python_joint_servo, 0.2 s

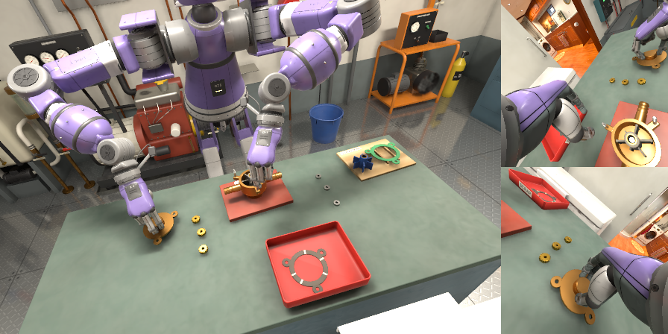R joints 112 80 -120 123 -146 38 -117, 433 -293 43, 0 1 -100, 99 17 0, 30, tips 15 25 124, 24 70 125, 6 71 125, -10 43 56. L joints 128 35 -116 117 55 -46 63, 485 17 143, 0 0 -100, -81 59 0, 19, tips 15 -23 124, 15 -70 125, 6 -43 74, -10 -40 66. Torso joints 434. Base. Camera 952 -94 607, -74 14 -66, 28 95 -12
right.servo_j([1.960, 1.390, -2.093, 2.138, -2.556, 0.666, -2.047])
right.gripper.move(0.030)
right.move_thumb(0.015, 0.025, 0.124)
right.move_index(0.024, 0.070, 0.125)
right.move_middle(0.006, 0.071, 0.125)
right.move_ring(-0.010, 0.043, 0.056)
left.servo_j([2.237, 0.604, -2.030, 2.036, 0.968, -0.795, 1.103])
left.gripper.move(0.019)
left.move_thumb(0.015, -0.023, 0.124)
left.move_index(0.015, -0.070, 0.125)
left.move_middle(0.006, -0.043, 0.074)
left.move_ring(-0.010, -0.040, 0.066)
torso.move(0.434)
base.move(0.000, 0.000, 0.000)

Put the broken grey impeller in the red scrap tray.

right.servo_j([1.968, 1.395, -2.090, 2.146, -2.547, 0.673, -2.055])
right.gripper.move(0.015)
right.move_thumb(0.016, 0.044, 0.118)
right.move_index(0.022, 0.059, 0.122)
right.move_middle(0.007, 0.061, 0.122)
right.move_ring(-0.010, 0.042, 0.057)
left.servo_j([2.261, 0.635, -2.049, 2.108, 1.002, -0.723, 0.968])
left.move_index(0.015, -0.071, 0.125)
left.move_ring(-0.010, -0.040, 0.067)
torso.move(0.432)
